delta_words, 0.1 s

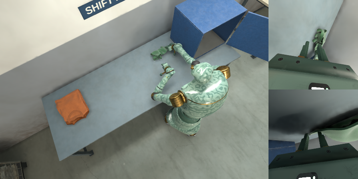R 250 1530 1207, -46 64 61, -83 -8 -55, 32. L 162 1436 874, -27 62 73, -31 -78 55, 29. Base. Camera 1547, -10 92 39, 99 11 0

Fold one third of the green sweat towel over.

R left 3 down 5 near 2 tipright 1 close 6 L right 0 B500500500
